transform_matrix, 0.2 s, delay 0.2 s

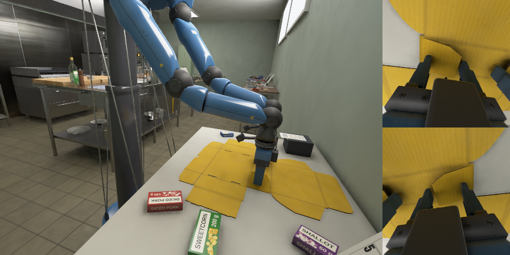R 586 -102 24, 0 7 -100, -1 -100 -7, 60. L 587 45 23, 0 -6 -100, -1 -100 6, 60. Base. Camera 577 -750 400, -37 87 -32, 91 40 5
right matrix: 1.000 -0.009 0.002 0.586 -0.009 -0.998 0.066 -0.102 0.002 -0.066 -0.998 0.024; gripper: 0.060
left matrix: 1.000 -0.009 -0.002 0.587 -0.009 -0.998 -0.065 0.045 -0.001 0.065 -0.998 0.023; gripper: 0.060
base: 0.000 0.000 0.000

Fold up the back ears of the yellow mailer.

right matrix: 1.000 -0.008 0.003 0.586 -0.009 -0.998 0.069 -0.105 0.003 -0.069 -0.998 0.026
left matrix: 1.000 -0.008 0.000 0.587 -0.008 -0.998 -0.068 0.048 0.001 0.068 -0.998 0.026
